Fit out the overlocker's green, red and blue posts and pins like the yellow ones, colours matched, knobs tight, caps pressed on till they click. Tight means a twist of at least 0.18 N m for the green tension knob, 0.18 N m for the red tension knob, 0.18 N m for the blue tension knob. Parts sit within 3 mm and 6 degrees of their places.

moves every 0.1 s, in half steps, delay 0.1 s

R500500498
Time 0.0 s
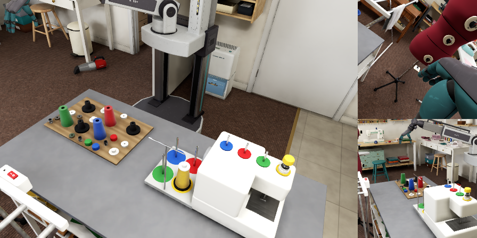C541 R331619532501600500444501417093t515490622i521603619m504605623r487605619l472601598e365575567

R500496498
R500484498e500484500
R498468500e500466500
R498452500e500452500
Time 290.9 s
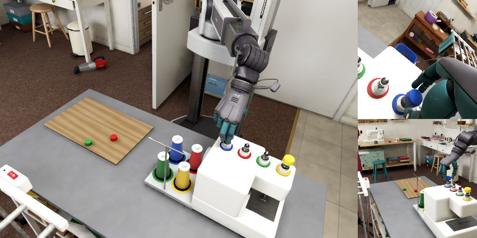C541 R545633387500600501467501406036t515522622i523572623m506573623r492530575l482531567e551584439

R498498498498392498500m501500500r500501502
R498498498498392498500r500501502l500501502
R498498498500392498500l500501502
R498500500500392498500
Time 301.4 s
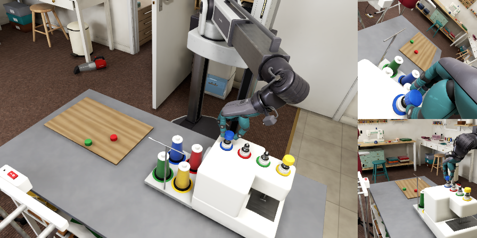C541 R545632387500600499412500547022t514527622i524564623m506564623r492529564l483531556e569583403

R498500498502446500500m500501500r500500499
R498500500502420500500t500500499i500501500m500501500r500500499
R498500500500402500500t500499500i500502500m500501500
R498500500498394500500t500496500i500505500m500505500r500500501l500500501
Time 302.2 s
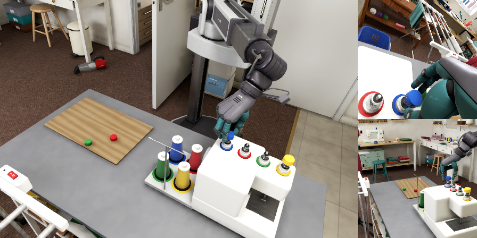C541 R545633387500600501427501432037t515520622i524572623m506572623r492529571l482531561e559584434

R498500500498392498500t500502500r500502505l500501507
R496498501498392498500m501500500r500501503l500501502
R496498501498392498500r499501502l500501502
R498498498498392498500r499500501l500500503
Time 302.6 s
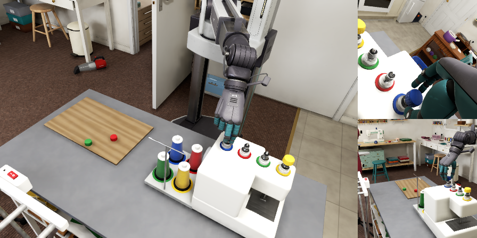C541 R545633387499600501496501400036t515522622i524573623m506573623r492531577l482532568e542584439

R498500498500392498500l500500503
R498500498500392498500l500500501
R498498500500394498500l500500501
R498498500502408498500
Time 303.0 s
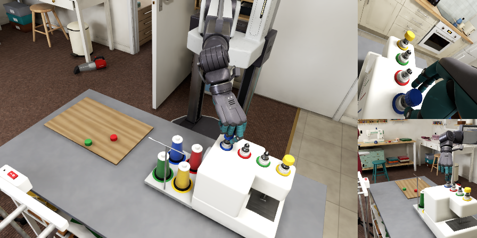C541 R545633387499600499568500426035t515522622i524573623m507573623r491531578l482532570e528584428

R498500500502428498500
R498500500502458498500
R498498500
hold
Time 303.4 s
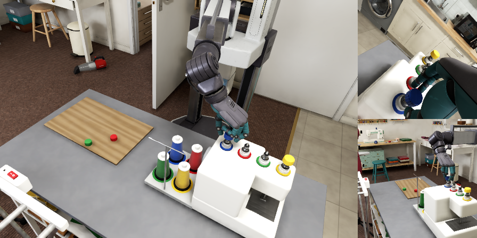C541 R545633387500600499592500462035t515522622i524573623m507573623r491531578l481532570e523584419

hold
Rt500502500i500497500m500498500
Rt500506500i500494500m500495500
Ri500494500
Rt500505500i500494500m500495500
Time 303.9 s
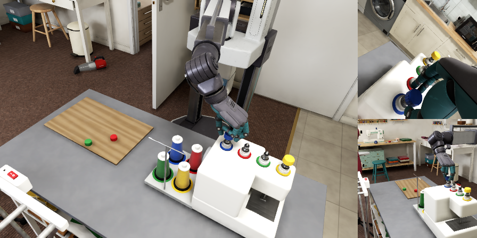C541 R545633387500600500592500461028t515526622i524569623m507569623r491531578l481532570e523584419

Rt500505500i500494500m500495500
Rt500500499i499499500m500495500
Rt500504498i499496499m500499499
Rt501509497i499494499m499497498r501500497l501500498
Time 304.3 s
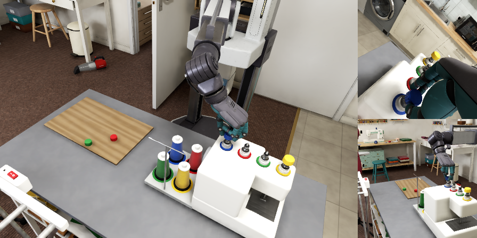C541 R546632387500600500592500461024t515527622i524566623m507566624r491531578l481532570e523584419

Rt501512497i499493499m499496498r501499496l502499496
hold
R498500500500504500500i499492498r500499496l502500496
R498500500500526500500t501511497m500496499r500499496l501499496
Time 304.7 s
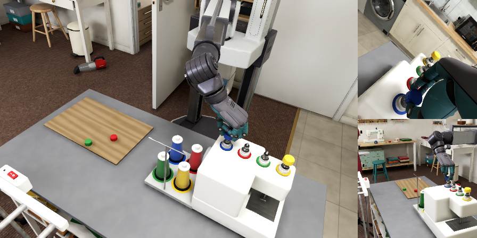C541 R545633387500600500592500461022t515528622i524566623m506566623r492530575l483531567e523584419

R498500500500552500500r500499496l501499496
R498500500500580500500r500499496l501499496
R496498499500598500500t503512496m500495498r500499496l501500497
R498498498498606498500r500499496l500500497
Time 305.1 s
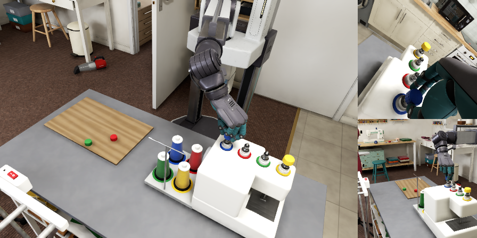C541 R545633387500600501567501425022t513529622i525565623m506565623r492529571l484530561e530584431

R498498498498608498500i498492499r500499496
R498498500498608500500
R498498498500608500500t503512497m500496499r500500496l500501499
R498498498500608500500
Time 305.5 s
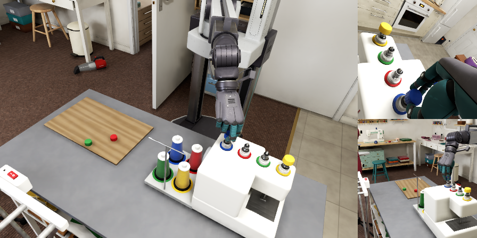C541 R545633387501600500494500400021t514529621i524565623m506565622r492528567l483530558e547584440

R498500498500608500500
R498500498500608502500
R496500499502610502500
R496500499502610502500m500497499r500501498l501500500
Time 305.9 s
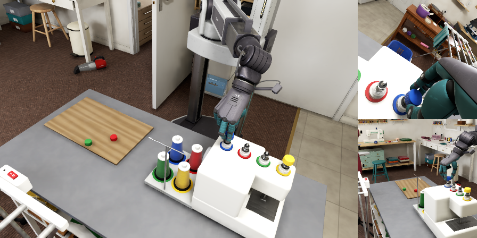C541 R545633387501600499425500434022t514528622i524564623m506564622r492528565l483531557e563584431

R496500501502610500500
R496500501502610500500
R496500499504606499500
R496500499504592499500
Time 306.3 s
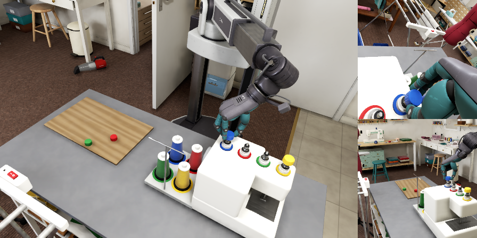C541 R545633387501600498400501497022t514527622i524564623m506564622r493529564l483531557e569583417

R496500501504572499500
R496500501504542499500
hold
Rt505514496i499494499
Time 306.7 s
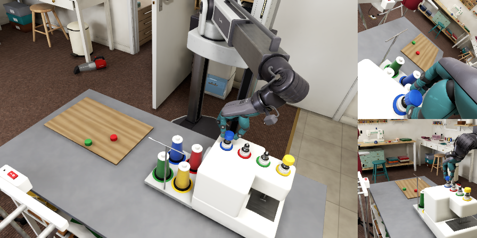C541 R545633387500600499412500547022t513527622i524564623m506564622r493529564l483531557e569583403

hold
Rt504510497i499496499m500498499
Rt501504499i500499500m500499500r500500499
R496500499502494500500t499500500i500501500m500501500r500500501
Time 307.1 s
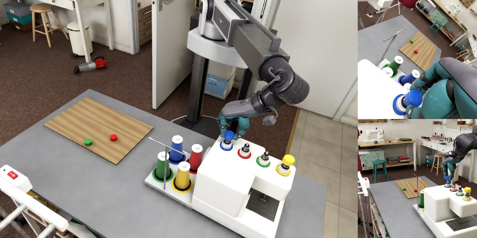C541 R545633387500600499412500548022t513527622i524564623m506564622r493529564l483531557e569583402

R498500498502472500500t500499500r499500500
R498500498500446500500i500501500m500501500r500500499
R498500500500420500500t500499500i500501500m500501500r500500499
R498500500500402500500t500498500i500503500m500503500
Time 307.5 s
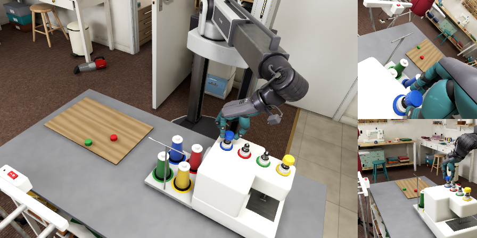C541 R545633387500600500404500529025t513525622i524565623m506566623r492529565l483531557e570583407

R498500500498392500500t500495500i500509500m500507500r500500503l500500503
R498498500498392500500t501495499i500507499m500506500r499501506l499500505
R498498500498392500500t502498499i500504499l499501510
R498500500498392500500t502501500l499500506
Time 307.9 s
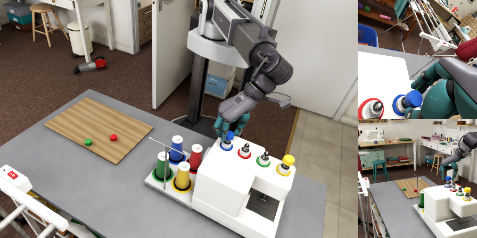C541 R545633387500600501414501448037t514520622i524572623m506572623r492529569l483531560e563584431

R498500502498392500500t501502500r500501503
R498498500498392500500r500501503l500501502
R498498500498392498500t500501500l500501502
R498500498498392498500r499501503l500501502
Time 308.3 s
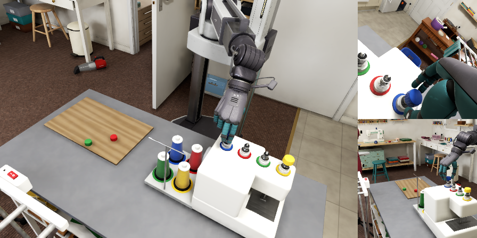C541 R545633387499600501476501403036t515522622i524573623m506572623r492530574l482531566e547584439

R498500498500392498500r499501503l500501502
R496500499500392498500l500501502
R498498500500390498500r500500502l500501502
R498498500500392498500
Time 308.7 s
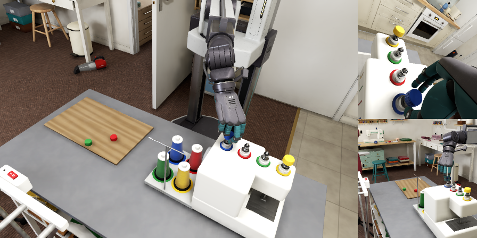C541 R545633387499600500552500414035t515522622i524573623m506572623r491531577l481532568e531584432

R498498500502408498500l501500503
R498500500502428498500
R498500500502458498500l500500501
hold
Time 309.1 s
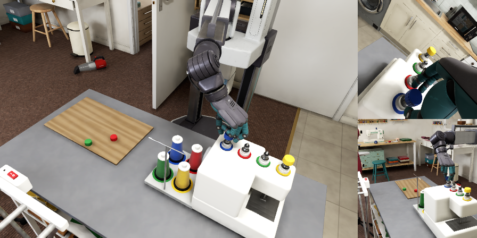C541 R545633387499600499591500459035t515522622i524573623m506572623r491531579l482532570e524584419

hold
hold
Rt500503500i500499500m500497500l501500501
Rt500505500i500497500m500496500
Rm500496500
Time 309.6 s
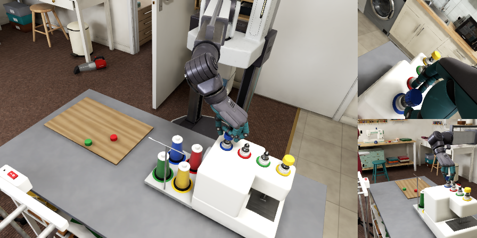C541 R545633387500600500592500461033t515524622i524572623m506571623r491531578l482533570e523584419

Rt500504500i500497500m500496500
Rt500504500i500497500m500496500
Rt500504500i500497500m500496500
Rt500499500i500497500m500501500
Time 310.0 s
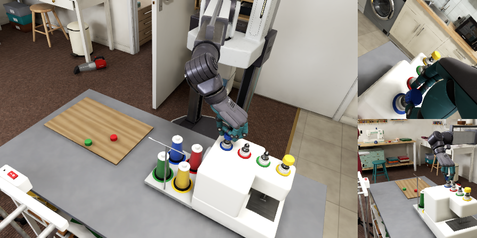C541 R545633387500600500592500461025t515528622i524568623m506567623r491531578l482532570e523584419

Ri500497500
Rt500504499i500501500m500498499
Rt501509498i499498500m500495499r500499497l501500498
Rr500499496l501499496
Rt500506499i500498500r500499496
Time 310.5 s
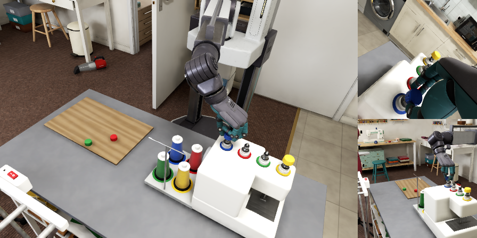C541 R545633387500600500592500461023t515529622i523567623m506566623r491531577l482532568e523584419

R498500500500514500500t500506498i500498499r500499496l501499496
R498500500500538500500t501508498i500497499m500496499r500499496l501499496
R498498500500566500500r500499496
R498498500500590498500t502509497m500495498r500499496l501500496
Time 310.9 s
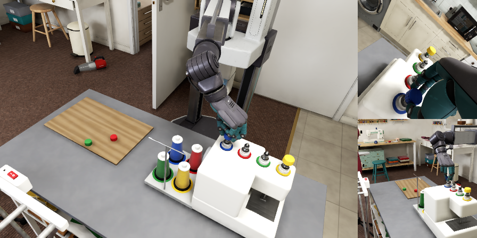C541 R545633387500600500579500439022t514529622i524567623m506566623r492529572l483531563e526584425

R500498500500604498500t502510497i499496499m500494498r500499496l501500496
R500498500500608500500t502511497r500499496
R500498498498610500500t502512496r500499496l501500497
R498498498498610500500r500500496
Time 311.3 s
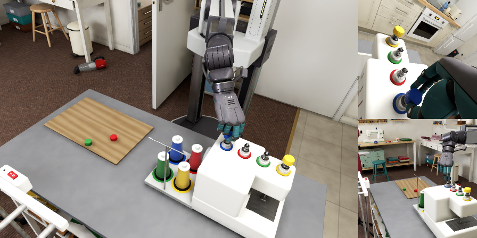C541 R545633387501600501514501401022t514529622i524566622m506565623r492528568l483531559e540584438

R498498498498608500500r500500496l500500498
R498498498498608500500
R498498498500610500500
R497498496500610502500
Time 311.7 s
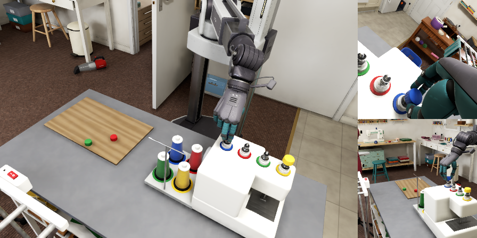C541 R545633387502600500440501420022t514529622i524566622m506565623r492528565l483531557e557584436

R497498496500610502500t503512497r500501498
R495498497500610502500
R496500499502610500500
R496500499502610500500
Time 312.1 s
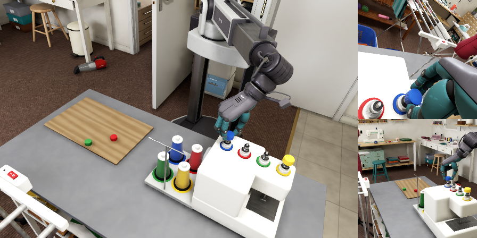C541 R545633387501600499403501477022t514528622i523566622m506564622r492529564l483531556e567584425

R496498499502600500500
R495498497504582499500
R494500499504556499500t504514496
R494500499502528502500
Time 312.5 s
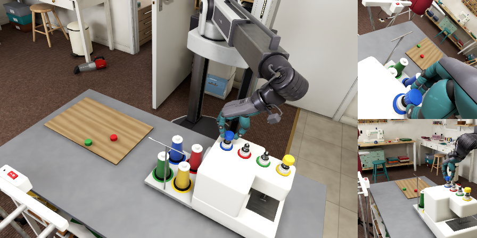C541 R545633387501600499409501541022t514528622i523566622m506564623r492529564l483531556e569583406

hold
hold
Rt503510497i500498500m500497499
R494500499500494498500t501503499i500499500m500499499
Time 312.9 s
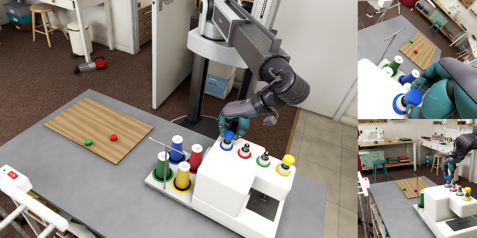C541 R545633387500600500412500548022t514528622i523566622m506564622r492529564l483531556e569584402

R494500499500472498500t500499500i500501500m500501500r500499500
R494500499500446500500r500500501
R496500499500420502500i500502500m500501500r500500499
R498500498500402502500t500501500m500502500r500500499
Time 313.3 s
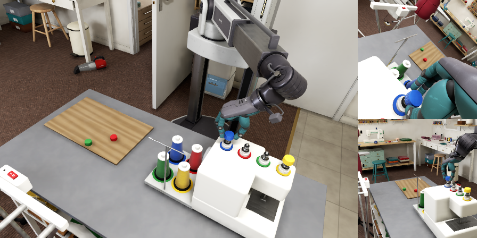C541 R545633387500600500401500514026t515525622i523567622m506565623r492529565l483531557e570584412

R500498500500392500500t499499499i500503500m500503500
R498498500498390500500t499497499i500503500m500504500
R498498500498390500500i500502500
R498500500498392500500i500501500m500504500r500500503l500500505
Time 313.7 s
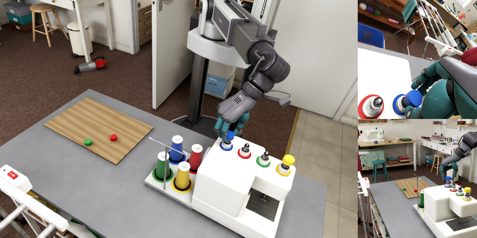C541 R545633387500600501414501448031t514523622i523570622m506569622r492528565l483531557e566584427

R498500500498392500500t501499500i500501500r500499505
R498498500498390500500t501500500r499502509l500501509
R498498500498392498500i500502500r499501506l500501506
R496498501498392498500
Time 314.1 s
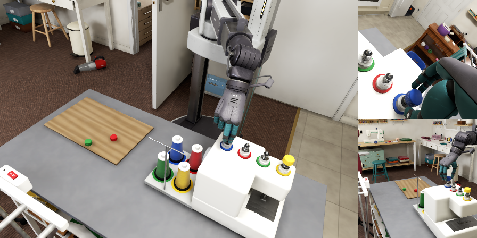C541 R545633387500600501486501401035t515522622i524571622m506572622r492529573l482531565e547584439

R496498499498392498500r500501503l500501502
R498498498498390498500r500501503l500501502
R498500498500390498500l500501502
R498500500500392498500r500501502l500501504
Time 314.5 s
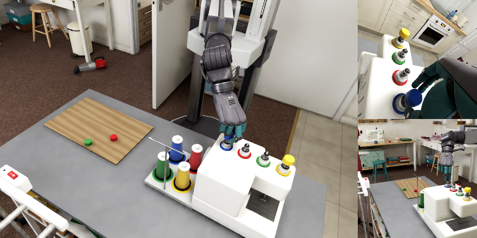C541 R545633387499600500560501420035t515522622i524572622m506572623r492530576l482532567e530584431

R498500500500408498500
R498498498500428498500l500500503
R498498498502458498500
hold
